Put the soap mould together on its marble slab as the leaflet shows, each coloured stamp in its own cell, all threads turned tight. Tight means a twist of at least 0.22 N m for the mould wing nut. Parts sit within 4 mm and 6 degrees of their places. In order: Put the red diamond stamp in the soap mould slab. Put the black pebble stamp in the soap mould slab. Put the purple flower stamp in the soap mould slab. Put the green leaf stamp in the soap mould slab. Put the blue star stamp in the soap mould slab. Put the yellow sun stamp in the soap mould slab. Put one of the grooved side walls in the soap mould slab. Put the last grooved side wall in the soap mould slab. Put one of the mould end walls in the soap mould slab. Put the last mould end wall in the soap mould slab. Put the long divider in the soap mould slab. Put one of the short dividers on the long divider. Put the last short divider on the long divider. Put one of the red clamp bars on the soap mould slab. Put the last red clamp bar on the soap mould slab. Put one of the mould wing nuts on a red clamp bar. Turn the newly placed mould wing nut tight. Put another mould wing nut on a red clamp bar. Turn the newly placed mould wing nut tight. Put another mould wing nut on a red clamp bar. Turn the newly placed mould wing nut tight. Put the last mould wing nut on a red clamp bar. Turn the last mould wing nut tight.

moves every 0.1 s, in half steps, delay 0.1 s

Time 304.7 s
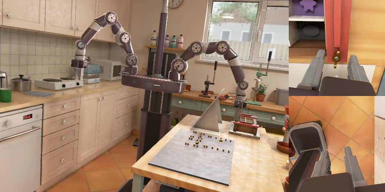C511 R396565667500600500407500537027e438458688 L666603645500600500449500414044e627489655

L499498502500474500500
L499498502501426498500
L497498501501394498500
L497498501500384500500
L499498502500384500500
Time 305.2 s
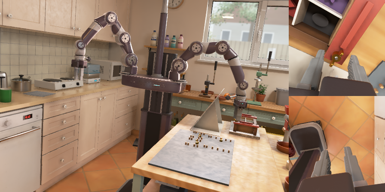C511 R396565667500600500407500537027e438458688 L666603645500600500505500400044e627489655

L500500500500384500500
L500500500500384500500
L499498502500382500500
L497498501501382498500
L498498499501384498500
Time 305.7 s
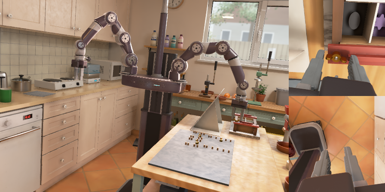C511 R396565667500600500407500537027e438458688 L666603645500600500596500472044e627489655

L500498500500384500500
L499498502500384500500
L499498502501410498460
L500498500501458498460
L498498499500490500477
